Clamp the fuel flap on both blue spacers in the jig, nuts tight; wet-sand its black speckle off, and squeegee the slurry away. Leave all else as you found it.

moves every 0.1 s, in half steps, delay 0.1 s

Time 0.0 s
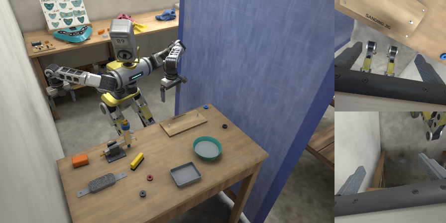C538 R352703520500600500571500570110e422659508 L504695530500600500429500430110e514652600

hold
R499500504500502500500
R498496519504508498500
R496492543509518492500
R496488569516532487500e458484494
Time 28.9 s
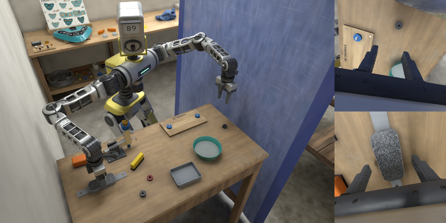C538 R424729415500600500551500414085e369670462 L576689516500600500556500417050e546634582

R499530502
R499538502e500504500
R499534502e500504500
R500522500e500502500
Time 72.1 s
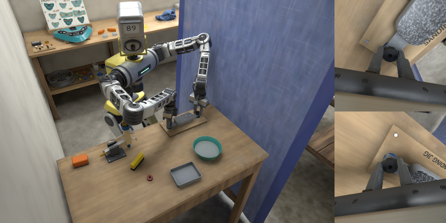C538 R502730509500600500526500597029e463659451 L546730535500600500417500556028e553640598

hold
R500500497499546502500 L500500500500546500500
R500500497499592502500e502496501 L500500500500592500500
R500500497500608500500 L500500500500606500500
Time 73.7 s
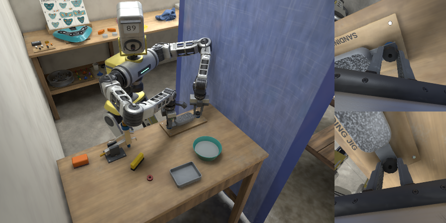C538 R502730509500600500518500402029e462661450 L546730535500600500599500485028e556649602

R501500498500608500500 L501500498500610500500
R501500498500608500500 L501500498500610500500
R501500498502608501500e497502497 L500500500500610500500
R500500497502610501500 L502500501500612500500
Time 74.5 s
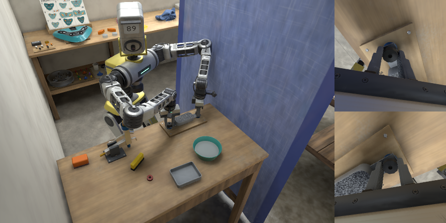C538 R502730509500600500401500487030e462663450 L546730535500600500479500402030e556652603

L500500500500524500500
hold
hold
R500500500500502500515 L500500500501504498516
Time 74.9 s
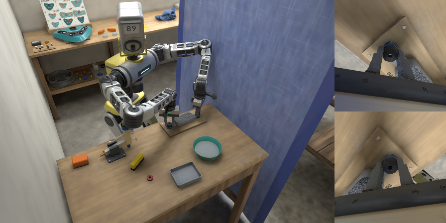C538 R502730509500600500400500506029e462663450 L546730535500600500462500407028e557652603

hold
L500500500500502500500
hold
hold
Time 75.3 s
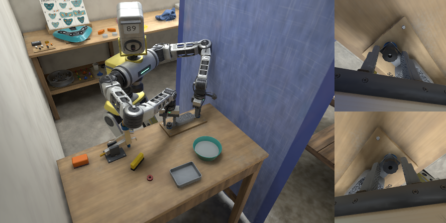C538 R502730509500600500400500506044e462663450 L546730535500600500461500408044e556652602

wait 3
R500498500
R500484500 L500490500
R500464500 L503476500
R500434500502498501500 L521458496
R500408500500496500500 L542448493
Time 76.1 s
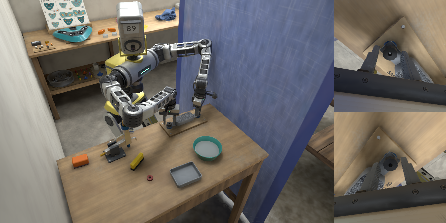C538 R502726509500600500400500507044e462661450 L546728535500600500461500408044e556651603

R500394500500492500500 L562450491
R499390502500488500500 L576458489
R500390500500488500500e491440508 L578464489e498490490
R500390500500488500500 L570468490e497490487
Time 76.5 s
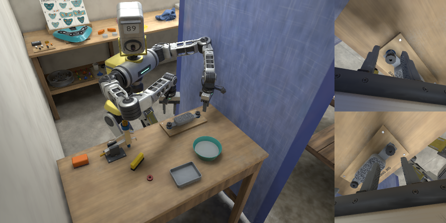C538 R502704509500600500400500501044e460650450 L559717533500600500461500408044e556648604

R500394500500486500500 L550478492e497494487
R500402500500488503500 L531488494
R500426500500490503500 L516494500
R502452501500492500500
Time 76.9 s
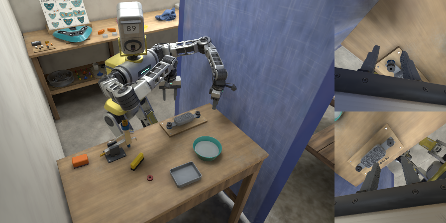C538 R502681509500600500400500491044e458639453 L571712532500600500461500408044e555647601

R500478500 L500500500
hold
hold
hold
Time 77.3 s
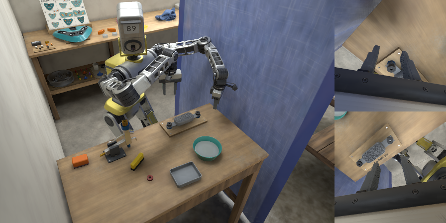C538 R502674509500600500401500488044e458636454 L571712532500600500461500408044e555647601

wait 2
B500500495
B499500487
R500500500 B497500478
L498500499 B496500469
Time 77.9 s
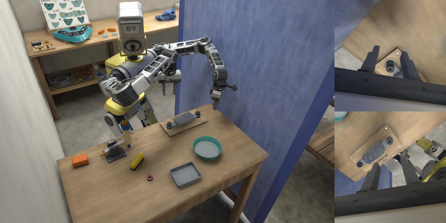C538 R501674508500600500401500489044e456636454 L571712530500600500460500408044e556647599

L498500499 B495500460
R498500499 B494500452
L500500497 B494500445
B493501439
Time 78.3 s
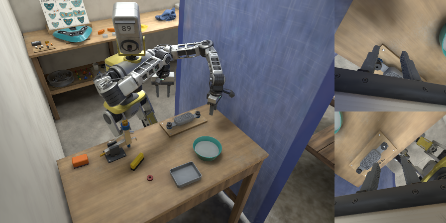C538 R492674503500600500400500501044e441636454 L563712516500600500449500414044e557647587

B492501433
R500500500 B492501428
B492500425
B491500423
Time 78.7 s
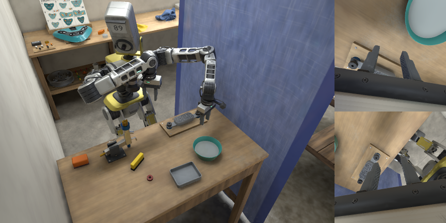C538 R475674496500600500402500522044e416636459 L548712494500600500432500426044e556647565

B491501421
B491501420
L500500500 B491501420
B491500422
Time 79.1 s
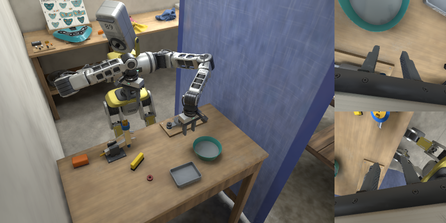C538 R454674493500600500410500544044e387636471 L524712473500600500417500445044e549647540

B491500425
B492501429
B492501434
B493500439
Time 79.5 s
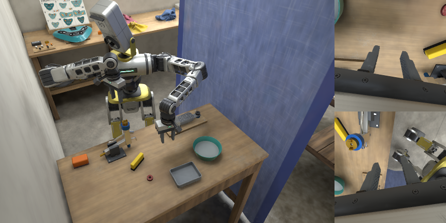C538 R435674494500600500421500562044e363636489 L500712461500600500407500463044e537647519

B494500446
L500500500 B495500453
B496500461
L502500501 B496500469
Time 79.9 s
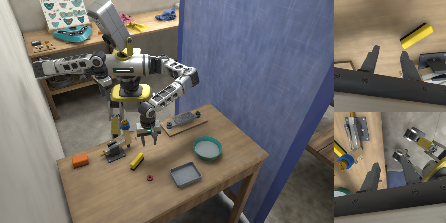C538 R419674499500600500435500576044e349636505 L476712453500600500402500482044e525647505

B497501478
R503500500 L503500500 B498500487
hold
hold
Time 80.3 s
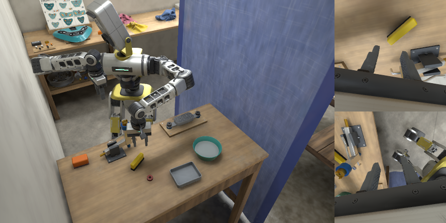C538 R413674502500600500441500580044e344636513 L467712452500600500401500489044e520647500

L502500501
L502500501
hold
hold
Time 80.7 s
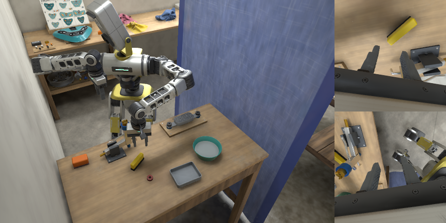C538 R413674502500600500441500581044e344636513 L467712452500600500401500489044e520647500

R502508488 L495512493500520500500
R501518473500502500504 L491526485500544500504
R501532452500504500500 L483544473500560500500
R500544433500506500504 L477554468500566500500
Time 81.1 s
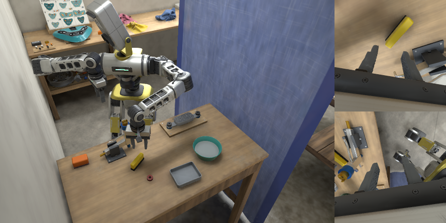C538 R413677497500600500442500581048e345638512 L466716450500600500401500511048e518649499

R497554421500506500500 L479548472500562500500
R494558415500506500505 L487532481500552500500
R490558417498508499500 L495516491500530500500
R484560418497508500504
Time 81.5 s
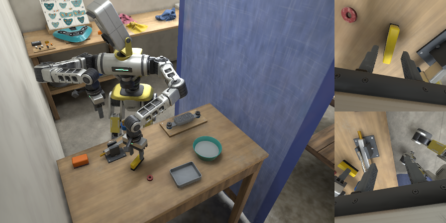C538 R413689480500600501446499584057e347644508 L462725445500600500414500551048e512656495

R478560420497508500500
R472560423500508500504
R460558429500508500500
R451558434497508500505
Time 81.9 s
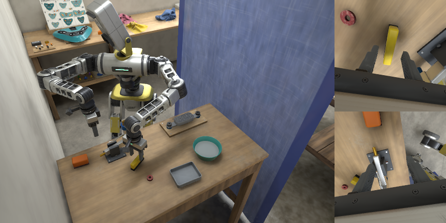C538 R408701465500600501451499587065e349652505 L462725445500600500415500552048e511657495

R442558438497508500500
R440560444498508499503
R445564453500508500500
R455564461500506500500
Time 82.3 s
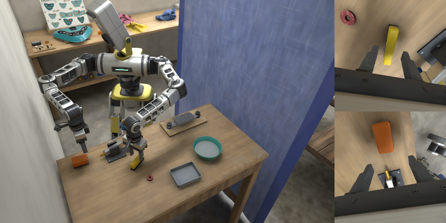C538 R396714451500600500456500590073e349659505 L462725445500600500415500552048e511657495

R473552476
R488536490499502502500
R497516497
R500504500
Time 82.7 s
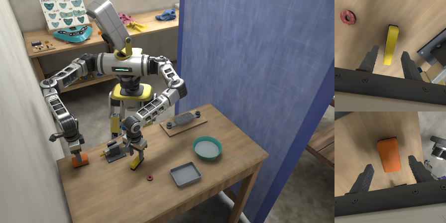C538 R389726445500600501459499591073e349665504 L462725445500600500415500552048e511657495

hold
R500500500
R500502500 L500502500
R500508500498502499500 L500510500500498500500
R498518499498504499500 L500520500500496500500
R500532497500504500500 L498534499500494500500
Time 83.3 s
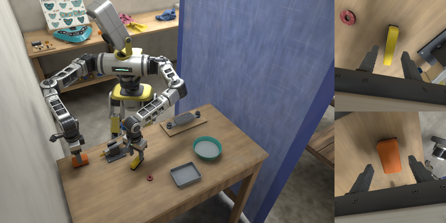C538 R389727445500600500459500591073e349665504 L462726445500600500414500552048e511657495

R500542497 L500544497
R498538499500502500500 L501540498500498500500
R500524500 L500526500
R500512500
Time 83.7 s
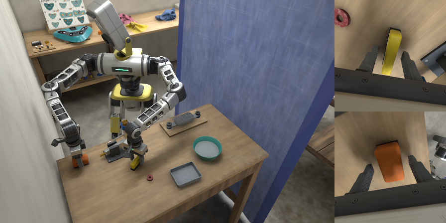C538 R389734445500600500462500592073e350669504 L462734444500600500413500549048e510661495

L500502500
hold
R500498500500500500460 L500500500500500500460
R500498500500500500460 L500500500500500500460
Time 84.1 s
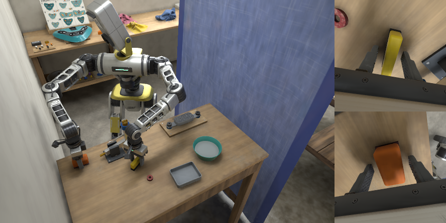C538 R389736445500600500462500592073e350670504 L462735445500600500413500549048e510662494

R500500500500500500460 L500500500500500500469
R500500500500500500460
R500500500500500500490
R500500500500500500490
R500500500500500500490
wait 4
R500484500 L500486500
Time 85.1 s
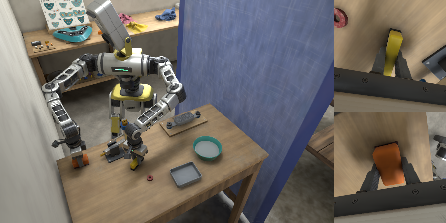C538 R389736445500600500462500592044e350670504 L462735445500600500413500549019e510662494

R500464503 L500466500
R501436511 L501438506500498500500e511464506
R500414523 L501416514500494500500e514450509
R499400533 L503404518500490500500e516444513
